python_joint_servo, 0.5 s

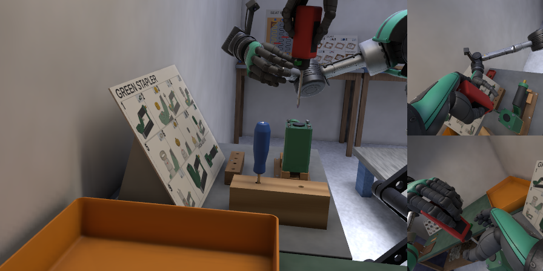R joints 71 22 -43 76 -58 78 -160, 490 44 1091, -77 58 -27, 61 79 -1, 75, tips 15 2 124, 21 92 126, 4 91 126, -13 92 121, -27 90 109. L joints -33 128 70 113 117 -49 8, 470 53 1159, 13 -15 -98, -61 77 -20, 36, tips 15 -17 124, 21 -69 125, 3 -68 126, -13 -64 122, -28 -66 110. Torso joints 213. Base. Camera 805 917 1186, -13 -95 -27, -99 13 2
right.servo_j([1.238, 0.378, -0.744, 1.325, -1.011, 1.353, -2.800])
right.gripper.move(0.075)
right.move_thumb(0.015, 0.002, 0.124)
right.move_index(0.021, 0.092, 0.126)
right.move_middle(0.004, 0.091, 0.126)
right.move_ring(-0.013, 0.092, 0.121)
right.move_little(-0.027, 0.090, 0.109)
left.servo_j([-0.570, 2.239, 1.228, 1.965, 2.042, -0.849, 0.142])
left.gripper.move(0.036)
left.move_thumb(0.015, -0.017, 0.124)
left.move_index(0.021, -0.069, 0.125)
left.move_middle(0.003, -0.068, 0.126)
left.move_ring(-0.013, -0.064, 0.122)
left.move_little(-0.028, -0.066, 0.110)
torso.move(0.213)
base.move(0.000, 0.000, 0.000)

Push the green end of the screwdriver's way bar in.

right.servo_j([1.214, 0.386, -0.748, 1.377, -1.020, 1.323, -2.782])
right.move_little(-0.028, 0.093, 0.108)
left.servo_j([-0.569, 2.237, 1.229, 1.965, 2.043, -0.850, 0.142])
left.gripper.move(0.021)
left.move_thumb(0.018, -0.063, 0.106)
left.move_index(0.020, -0.053, 0.120)
left.move_middle(0.004, -0.048, 0.117)
left.move_ring(-0.012, -0.061, 0.121)
